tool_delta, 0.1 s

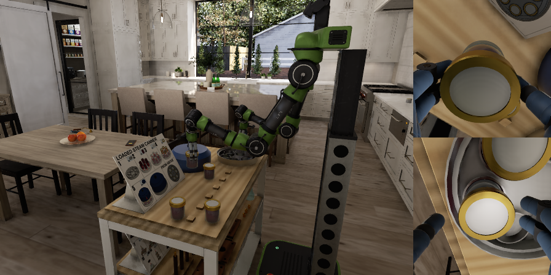R 267 592 1856, -3 100 -3, -46 -4 -89, 84, tips 0 -51 145, 12 50 147, -12 49 147. L -82 527 1376, 0 100 -3, -24 3 97, 57, tips 0 37 145, 12 -37 146, -12 -37 146. Base. Camera 1516, 0 29 96, 100 0 0

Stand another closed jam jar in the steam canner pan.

R526487491500500506501t500500499i500500500m500500500 L455549497499499503485t500471492i500525494m500526493 B500500500
